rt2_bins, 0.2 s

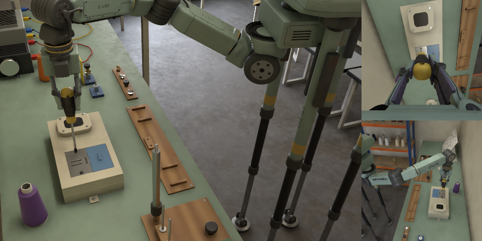R 803 164 1041, 0 0 -100, -100 -9 0, 31. Base. Camera 668 1017 1626, -15 -78 -61, -99 16 4

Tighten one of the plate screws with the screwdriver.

0 129 129 128 129 128 50 209 128 128 128
